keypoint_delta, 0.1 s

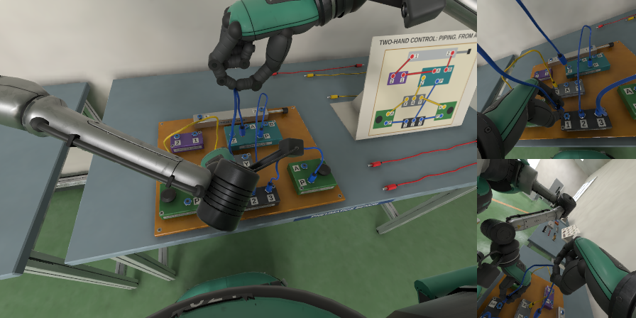R -6 181 256, -37 92 -8, -91 -38 -18, 0, tips 18 39 107, 19 52 108, 6 45 62, -10 43 56, -22 41 51. L -1 393 227, 23 96 13, 48 1 -87, 4, tips 15 -35 124, 24 -53 126, 6 -55 125, -10 -42 56, -22 -42 51. Base. Head -11 49. Camera 1316, 2 81 59, 100 -2 0

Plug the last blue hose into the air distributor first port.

R501524501501500500501500500t501507496i501493496m500500500r500500500l501499501 L501523501496501502502501495t502484495i497508497m500508496r500500500l500500500 B500500500
